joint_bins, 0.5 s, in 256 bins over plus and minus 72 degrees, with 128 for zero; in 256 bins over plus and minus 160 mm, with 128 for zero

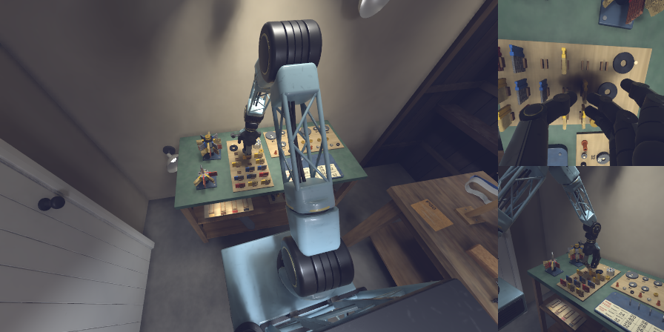R joints 3 42 1 105 14 29 -9, 736 5 106, 9 12 -99, 99 -11 8, 16, tips 0 -19 176, 30 79 178, 0 21 178, -30 19 178. Torso joints 559. Camera 13 183 903, 60 -16 -79, -26 -97 0

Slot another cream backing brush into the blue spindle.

132 137 130 124 127 123 125 27 128 128 128 128 128 128 128 128 128 128 128 128 128
